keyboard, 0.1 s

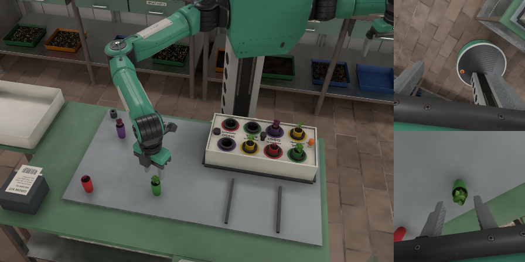R -130 977 738, 1 100 0, 84 -1 -54, 46. L 664 772 1131, 0 100 0, -99 0 -17, 110. Base. Camera 1110, 1 73 69, 100 -1 0

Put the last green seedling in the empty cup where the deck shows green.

-
